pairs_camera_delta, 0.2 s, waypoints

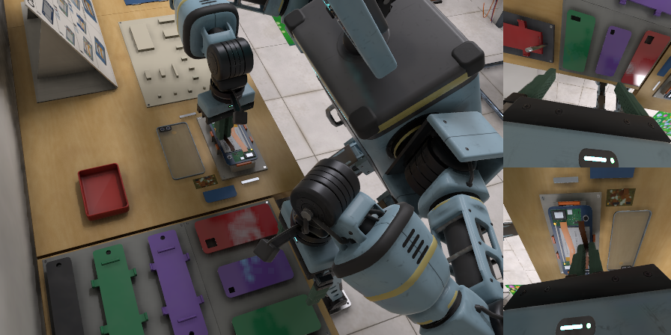R -63 -78 1077, -11 61 79, -84 37 -40, 8. L 76 161 794, -9 61 79, -35 -76 55, 110. Base. Camera 867, 9 -61 -79

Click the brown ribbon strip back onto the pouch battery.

R: position x=+6 y=-1 z=+11 rotation rx=+0.3 ry=+0.3 rz=-0.2 grip=-2 | L: position x=+0 y=+0 z=+0 | base forward=+0 left=+0 turn_left=+0.0
